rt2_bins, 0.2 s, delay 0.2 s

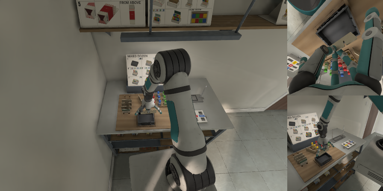R 542 43 133, 0 -4 -100, 99 -13 0, 2, tips 0 -7 147, 102 -33 138, 7 8 148, -6 8 148, -98 -32 140. Base. Camera 19 175 961, 63 -11 -76, -17 -99 0

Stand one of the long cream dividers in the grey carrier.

0 128 129 124 128 128 128 255 128 128 128 128 128 128 128 128 128 128 128 128 128 128 128 128 128 128
